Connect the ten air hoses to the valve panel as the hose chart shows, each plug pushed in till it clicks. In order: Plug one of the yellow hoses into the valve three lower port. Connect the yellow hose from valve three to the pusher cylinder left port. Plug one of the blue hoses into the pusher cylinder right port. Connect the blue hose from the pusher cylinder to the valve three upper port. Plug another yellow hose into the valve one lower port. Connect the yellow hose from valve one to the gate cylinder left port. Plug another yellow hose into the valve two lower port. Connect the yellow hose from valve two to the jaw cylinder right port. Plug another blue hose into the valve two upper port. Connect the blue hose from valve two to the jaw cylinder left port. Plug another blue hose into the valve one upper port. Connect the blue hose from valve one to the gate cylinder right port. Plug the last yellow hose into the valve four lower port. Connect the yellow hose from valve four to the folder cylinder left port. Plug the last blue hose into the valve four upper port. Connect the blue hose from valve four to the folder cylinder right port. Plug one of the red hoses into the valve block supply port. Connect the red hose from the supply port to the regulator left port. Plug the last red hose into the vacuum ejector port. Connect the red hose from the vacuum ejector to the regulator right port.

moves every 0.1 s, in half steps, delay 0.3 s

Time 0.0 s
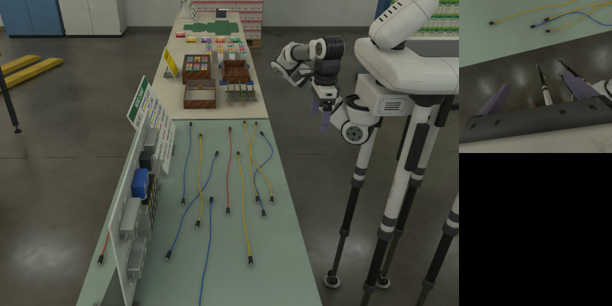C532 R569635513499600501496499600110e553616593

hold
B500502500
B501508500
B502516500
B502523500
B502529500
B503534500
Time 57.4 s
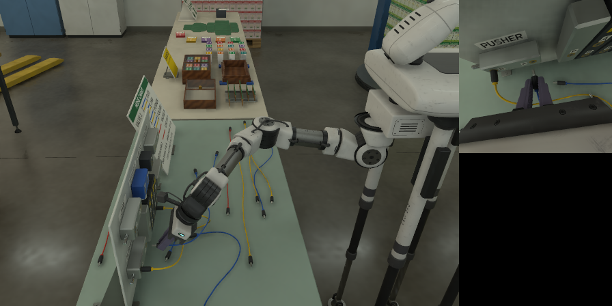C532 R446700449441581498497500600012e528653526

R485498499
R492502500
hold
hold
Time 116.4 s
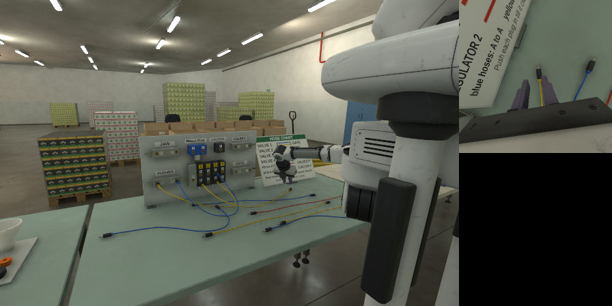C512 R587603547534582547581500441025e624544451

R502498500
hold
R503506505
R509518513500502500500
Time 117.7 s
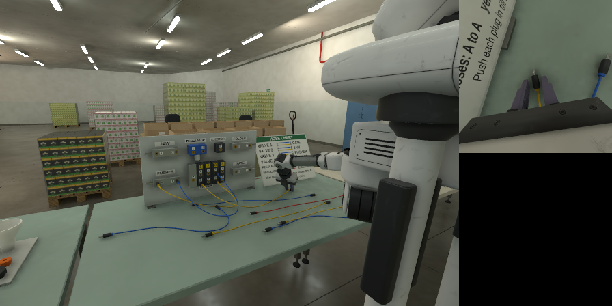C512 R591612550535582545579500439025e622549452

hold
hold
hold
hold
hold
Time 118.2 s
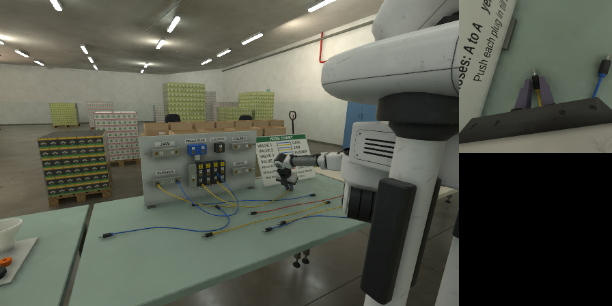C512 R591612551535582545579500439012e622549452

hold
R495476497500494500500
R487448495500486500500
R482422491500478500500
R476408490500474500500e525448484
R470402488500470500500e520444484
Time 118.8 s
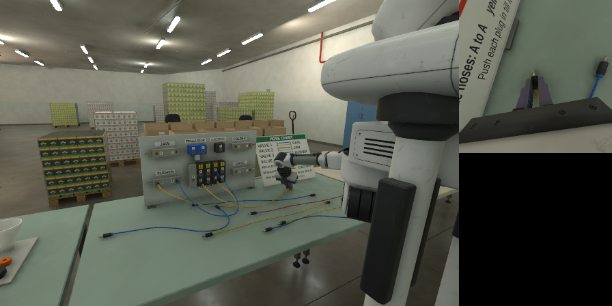C512 R589607550533582547582500443012e623546451

R465404485500468500500e518452484
R455422481500468500500e517462484
R444442476500466500500e509470490
R431464470500464502500e506482493
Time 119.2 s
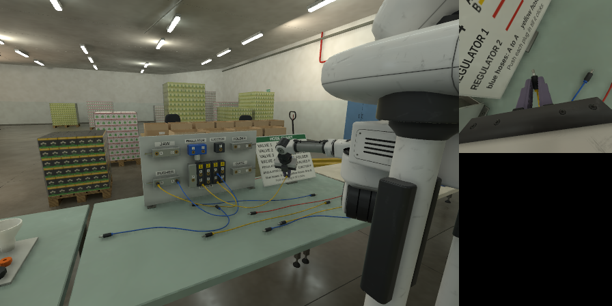C512 R581584546520581554594500465012e628535448

R423478468500464502500e503492497
R421488468500464500500e498500501
R418492465500464500500e495500503
R416494465500464502500e493502504
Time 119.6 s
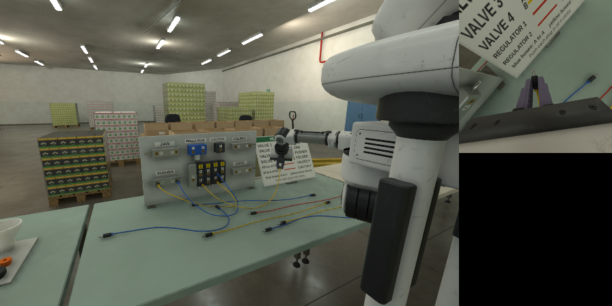C512 R568577541507582557599500488012e630531446

R418492465500464502500e490502506
R417492463500464502500e485504509
R415494462502464500500e483506510
R411496461502464500500e476506515
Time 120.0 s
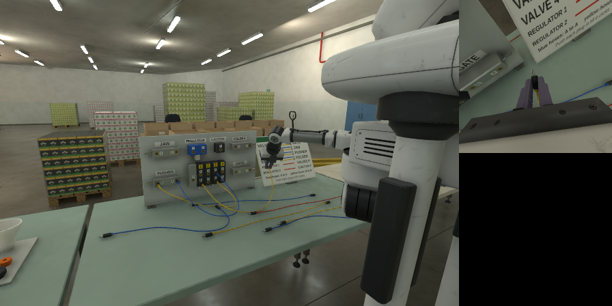C512 R550575533491582557599500516012e628531447

R406498464500466500500e467506518
R407514477500476502500e455514524
R416532491500488502500e446518526
R440540510
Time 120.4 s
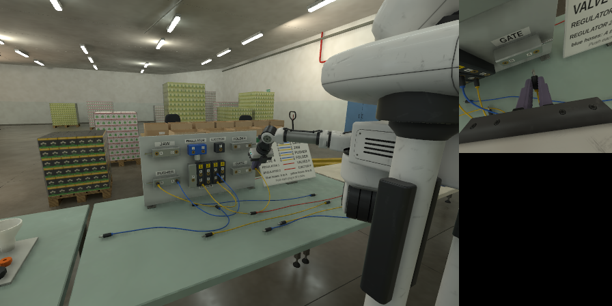C512 R530574525476581553591499541012e623532450

R467538525
R487524519500500500500
hold
hold
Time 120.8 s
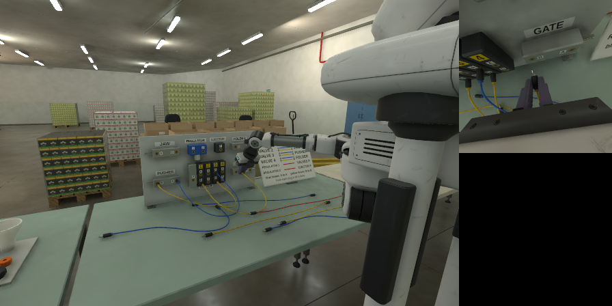C512 R516582527473581552589500546012e612537455

hold
hold
hold
hold
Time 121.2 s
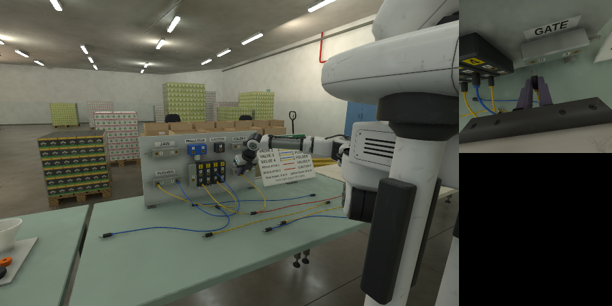C512 R516583528473581552589500546012e612537455

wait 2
R498502510
R495502519502500500500
R490502522
R488500522
R492498515
hold
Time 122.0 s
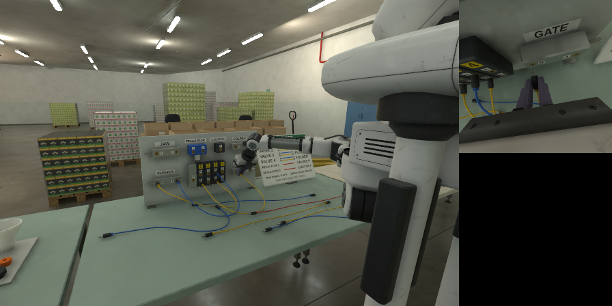C512 R515583531473581552589500546012e609538456

hold
R495500511
R489500520503500503500
R488502522e487496503
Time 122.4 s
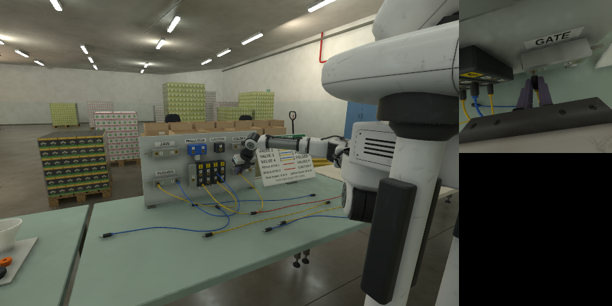C512 R514583532473581552589500546012e608539457

R488502522505500503500e489500503
R488502522507500504500e493506502
R489502520509500504500
R488502522
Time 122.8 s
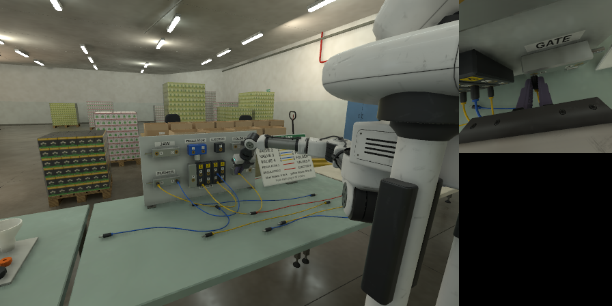C512 R513583534473581552589500546012e606539457

hold
hold
R496502507503500503500
R501500496502500500500
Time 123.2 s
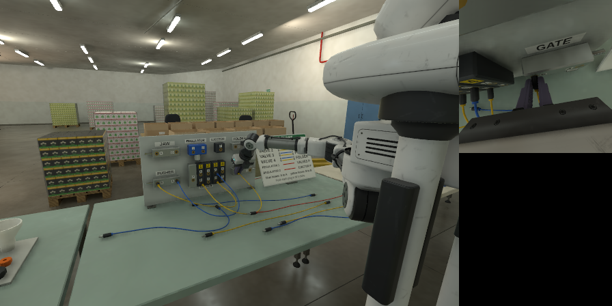C512 R513583535473580553589500546012e606539457

R503500495500500500500
hold
hold
R500500500500500500500
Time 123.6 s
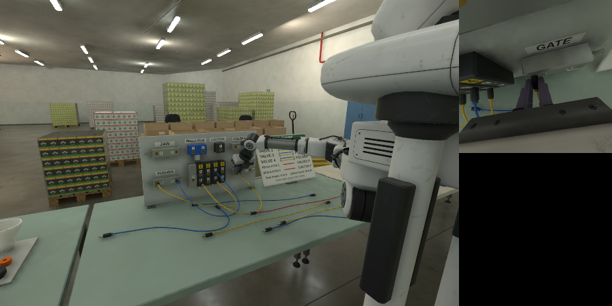C512 R513583535473580554589500546012e607539457

hold
hold
hold
R500500498500500500513
hold
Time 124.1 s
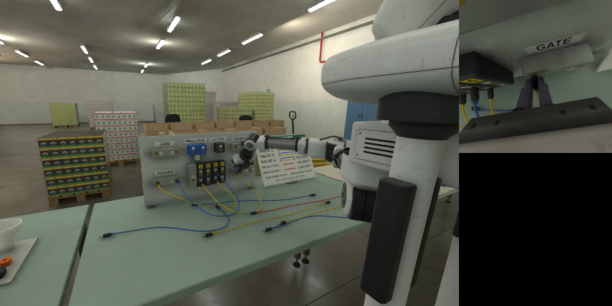C512 R513583535472580554589500546012e607539457

hold
hold
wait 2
R502498500
R509484488500502500500
